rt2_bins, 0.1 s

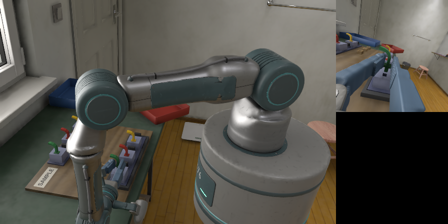R 387 -198 99, -36 -93 1, -93 36 -1, 17. Base. Camera 436 630 777, -21 -85 -49, -98 20 7

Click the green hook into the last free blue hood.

0 128 128 125 128 128 128 229 128 128 128
